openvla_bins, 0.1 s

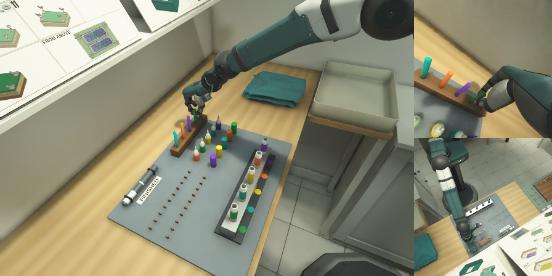R -42 -87 821, 1 71 70, -79 -42 44, 0, tips 15 35 124, 16 55 125, 7 44 72. Camera 1383, -4 -73 -68

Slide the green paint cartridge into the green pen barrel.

128 121 121 128 128 128 0 128 128 128 128 128 128 128 128 127
